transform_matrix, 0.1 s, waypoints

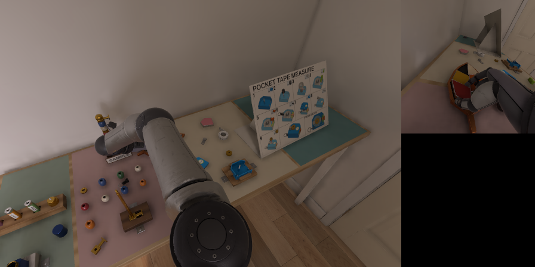R 393 -580 26, 10 -56 -82, -94 -32 10, 19, tips 13 18 104, 13 61 105, 5 38 53, -8 36 47. Base. Head -79 46. Camera 67 -82 655, 14 -68 -72, -98 -20 0
matrix: 0.320 -0.942 0.102 0.393 -0.765 -0.320 -0.559 -0.580 0.559 0.100 -0.823 0.026; gripper: 0.019; thumb: 0.013 0.018 0.104; index: 0.013 0.061 0.105; middle: 0.005 0.038 0.053; ring: -0.008 0.036 0.047
base: 0.000 0.000 0.000
head: -1.371 0.798

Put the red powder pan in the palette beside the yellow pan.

matrix: 0.319 -0.942 0.104 0.393 -0.765 -0.321 -0.558 -0.579 0.559 0.099 -0.823 0.026; gripper: 0.024; thumb: 0.013 0.015 0.104; index: 0.013 0.064 0.105; ring: -0.008 0.035 0.047
head: -1.367 0.798
